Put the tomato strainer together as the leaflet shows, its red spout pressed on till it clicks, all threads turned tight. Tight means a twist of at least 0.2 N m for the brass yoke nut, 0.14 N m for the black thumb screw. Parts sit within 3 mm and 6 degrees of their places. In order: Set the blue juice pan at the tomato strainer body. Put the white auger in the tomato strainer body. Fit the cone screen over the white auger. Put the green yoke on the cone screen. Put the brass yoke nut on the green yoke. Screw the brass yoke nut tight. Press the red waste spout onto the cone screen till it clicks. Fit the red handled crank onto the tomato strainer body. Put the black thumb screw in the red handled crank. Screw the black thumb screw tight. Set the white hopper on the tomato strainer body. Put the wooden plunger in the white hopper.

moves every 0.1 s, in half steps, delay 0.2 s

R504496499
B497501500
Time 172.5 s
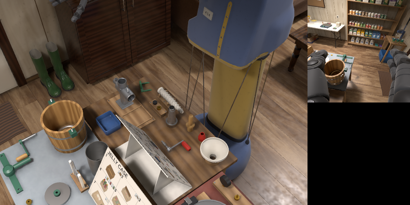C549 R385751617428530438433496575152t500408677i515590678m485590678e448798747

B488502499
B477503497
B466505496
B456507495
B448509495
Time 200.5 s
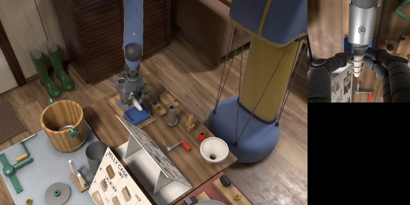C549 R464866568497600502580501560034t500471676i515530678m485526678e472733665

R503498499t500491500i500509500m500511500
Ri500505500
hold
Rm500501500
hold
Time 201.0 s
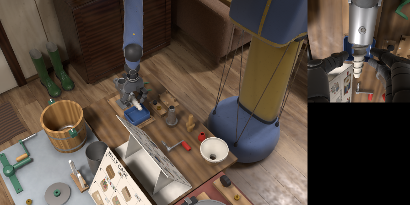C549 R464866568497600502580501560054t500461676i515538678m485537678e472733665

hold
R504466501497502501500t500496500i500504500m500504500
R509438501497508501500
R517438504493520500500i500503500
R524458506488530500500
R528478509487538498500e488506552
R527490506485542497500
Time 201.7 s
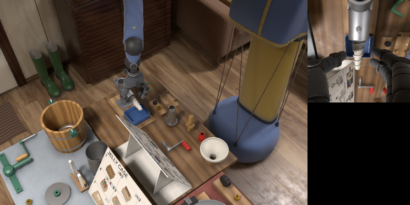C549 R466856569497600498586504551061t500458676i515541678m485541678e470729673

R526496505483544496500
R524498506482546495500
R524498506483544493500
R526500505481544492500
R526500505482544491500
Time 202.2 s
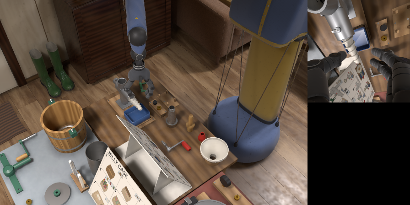C549 R472854570496599484599506512061t500458676i515541678m485541678e467734687

R526502505483542489500e496530554
R526504505482542488500e497528553
R526504505482542488500
R526506505480542487500
R526508505481542485500
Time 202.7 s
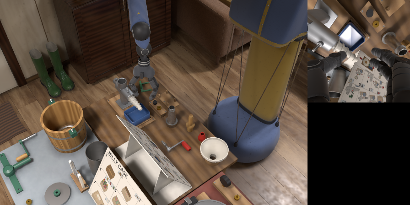C549 R478856571496595470595495470061t500458676i515541678m485541678e466742701

R526510508482540484500
R527510506480540482500
R527510506479540481500
R527512506480538480500e508538553
R527514506481538478500
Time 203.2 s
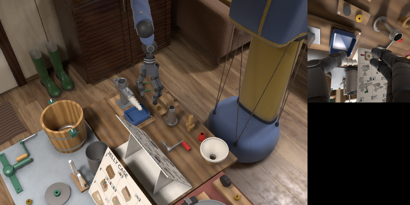C549 R485858572495589456574474439061t500458676i515541678m485541678e467753715

R528514504481536478500
R527516506481536478500
R527514506480536475500
R527514506479536474500
R526512505479534474500e516538549
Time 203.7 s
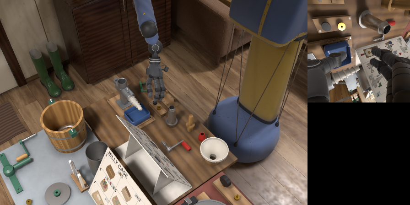C549 R491863574495582443541450424061t500458676i515541678m485541678e469764726

R527514506480534472500e516536544
R527514506481534471500
R527514506479532470500
R526514505479530470500
R524514504479530470500
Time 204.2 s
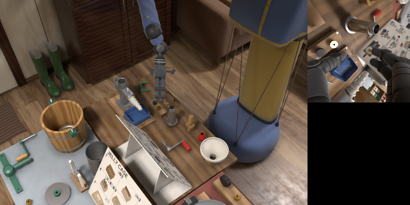C549 R498867575494572431499431428061t500457676i515541678m485541678e474774737

R524514504480530468500
R524512504479528467500e520534535
R524510504479526467500
R521510504480526465500
R521510504478524464500
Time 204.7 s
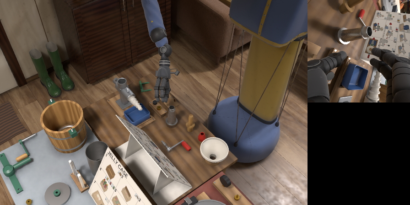C549 R504871576494561421459426447061t500457676i515541678m485541678e479784746

R521512504478524464500
R519510503479522462500
R519508503479522462500e520530518
R519508503479520462500
R519510503479518462500
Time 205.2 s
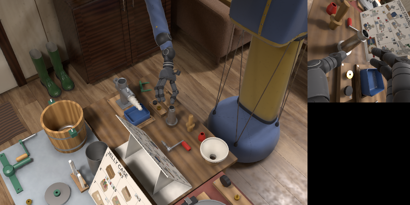C549 R508873576494547412425440472061t500457676i515541678m485541678e484793751

R519510503480518461500
R518508502480518461500
R518508502479516460500
R518510502480514461500
R515508503482512462500e519530503
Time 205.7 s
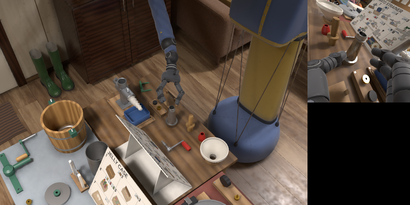C549 R513876577494533406405469496061t500457676i515541678m485541678e491803755

R513506502485510469500e515524503
R512504500488508475500e513522502
hold
R503498499497502498500
hold
